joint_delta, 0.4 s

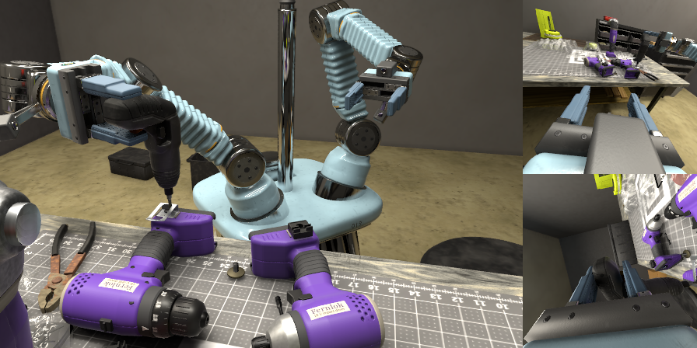R joints -83 -26 -104 62 -140 -62 12, 513 -572 220, 91 42 -3, -4 2 -100, 46. L joints -115 36 -100 121 109 54 -107, 431 -110 153, 49 -85 -16, -87 -50 0, 70. Torso joints 250. Camera 1037 -686 366, -80 45 -40, 49 87 -1

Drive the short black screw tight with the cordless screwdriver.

R501499503502503504495490
